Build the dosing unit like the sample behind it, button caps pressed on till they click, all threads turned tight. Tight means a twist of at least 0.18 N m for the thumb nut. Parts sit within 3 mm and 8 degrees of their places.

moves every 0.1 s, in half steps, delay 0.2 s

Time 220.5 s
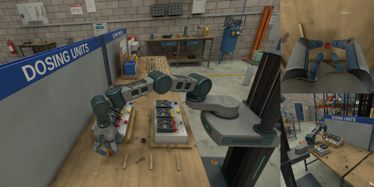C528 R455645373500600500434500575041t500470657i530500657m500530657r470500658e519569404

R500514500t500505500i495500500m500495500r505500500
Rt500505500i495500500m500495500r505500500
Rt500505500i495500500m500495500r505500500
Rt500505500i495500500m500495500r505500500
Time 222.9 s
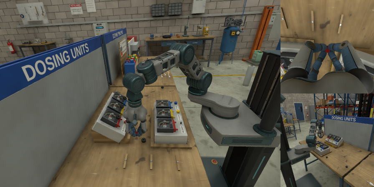C528 R493622381499600500427499568014t500485657i516500657m500517657r484500657e547541421

R621474554501490497500
R619480555501490497500
R620486557501490497500
R616494557501492497500
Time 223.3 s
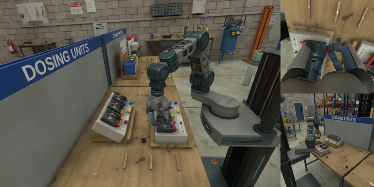C528 R518616392499600500422499563014t500485657i516500657m500517657r484500657e568529435

R613504556501492497500e591484561
R598518548501492497500
R576534537501494497500
R548544522501496497500
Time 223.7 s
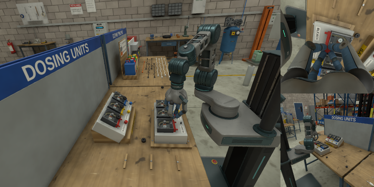C528 R542616403499600500418499558014t500485657i516500657m500517657r484500657e588523449

R523544510
R509532504
R501516502499500498500
hold
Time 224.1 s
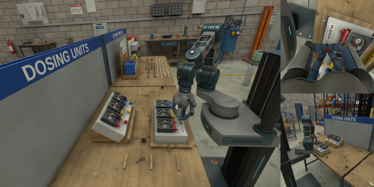C528 R551624407499600501417499556014t500485657i516500657m500517657r484500657e594522453

hold
hold
hold
R501502497
R503506496
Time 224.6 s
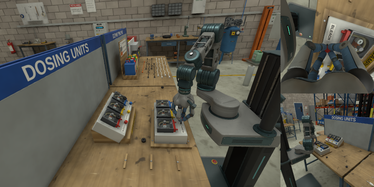C528 R551625408500600500417500556014t500485657i516500657m500517657r484500657e594522452

R501510497
R500512500
R500510500
R500510500
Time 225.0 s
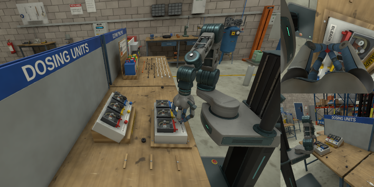C528 R552627407500600500417500556014t500485657i516500657m500517657r484500657e593523451

R500512500
R500512500
R500508500
R500504500
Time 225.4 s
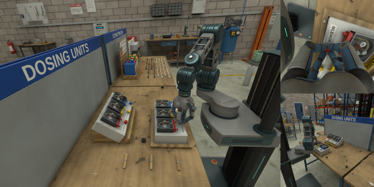C528 R552629407500600500417500556014t500485657i516500657m500517657r484500657e592523450

hold
hold
hold
hold
R500502500
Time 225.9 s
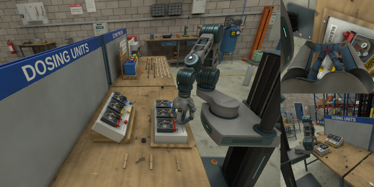C528 R552630407500600500417500556014t500485657i516500657m500517657r484500657e592523450

Rt500511494i482501489r519501489
hold
hold
R500508500501500502500t500516491i476501485m500474484r525501484
R500514500i474501484m500473483r526501483
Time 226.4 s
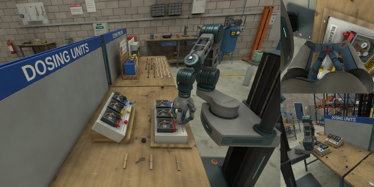C528 R552630407500600500417500556014t500485657i516500656m500517657r484500657e592523450

R500518500t500517491i474501484r527501483
R500520500i474501484m500473483r527501484
R500520500t500517490r527500483
hold
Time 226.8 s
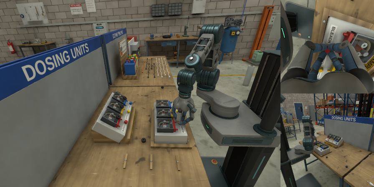C528 R552631407499600500417499556013t500485657i516500656m500517657r484500657e592523450

R500510500
R500502500
R500502500
R500502500
hold
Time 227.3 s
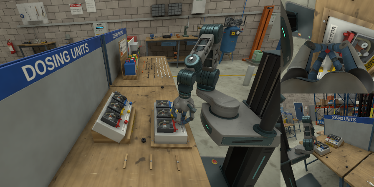C528 R552631407499600500417499556013t500485656i516500656m500517657r484500657e592523450

hold
R500502500t500509496i486500493m500486493r514500493
R500500500500502500500t500499500i501500500m500501500r501500500
Rt500498500i502500500m500502500r498500500
Rt500496500i504500500m500504500r496500500
Rt500494500i505500500m500505500r495500500
Rt500494500i506500500m500505500r494500500
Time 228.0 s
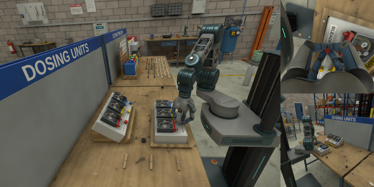C528 R552631407499600500417499556018t500483657i518500657m500519657r482500657e592523450

Ri504500500m500503500r496500500
R500498500t500494501i506500501m500506500r494500500
R500484500t500487501i513500501m500512500r487500500
R501470502
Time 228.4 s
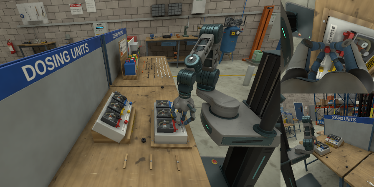C528 R552631407499600500417499556029t500476657i524500657m500524657r476500657e592523450

R501468511
R500472522500496500500m500504500
R500478547500490500500
R502482573499486498500
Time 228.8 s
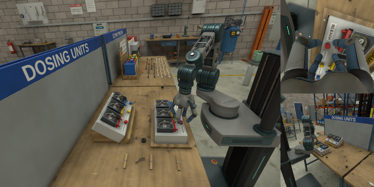C528 R552625409499600500417499556052t500464658i536500658m500535657r464500657e594522453

R506484601499482498500
R505486617500478500500
R503490627502476499500
R504494631502476499500
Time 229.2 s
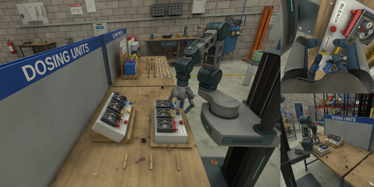C528 R552621426499600499411500546054t500464658i536500658m500536657r464500657e603521461

R504500633502476499500
R505504631502476499500
R505514631502476499500
R504524629503476501500
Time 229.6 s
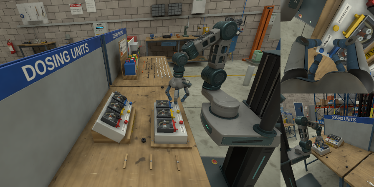C528 R553620454500600499404500529054t500464658i536500658m500536657r464500657e616521465

R502538621503478501500
R501552606503482501500
R501568579502486499500
R502574551503490501500
